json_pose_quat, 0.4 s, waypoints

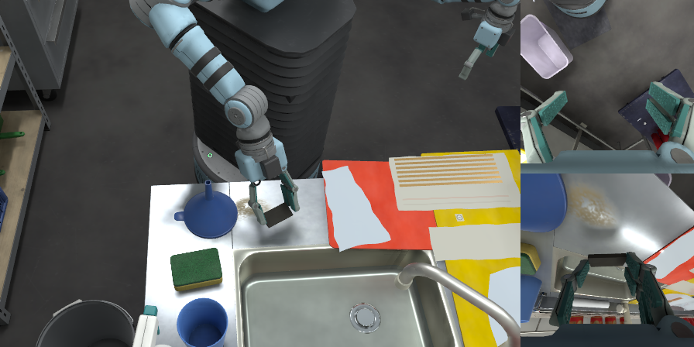R 450 -502 856, 45 -10 -89, 31 95 5, 59. L 551 212 818, 0 0 -100, 0 100 0, 120. Camera 734 -935 1714, -35 46 -82, 76 65 4
{"right": {"position": [0.450, -0.502, 0.856], "rotation": [0.237, 0.156, 0.959, -0.013], "gripper": 0.059}, "left": {"position": [0.551, 0.212, 0.818], "rotation": [0.000, 0.000, 1.000, 0.000], "gripper": 0.120}}

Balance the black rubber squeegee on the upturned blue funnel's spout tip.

{"right": {"position": [0.431, -0.516, 0.917], "rotation": [0.226, 0.390, 0.890, -0.071], "gripper": 0.055}}
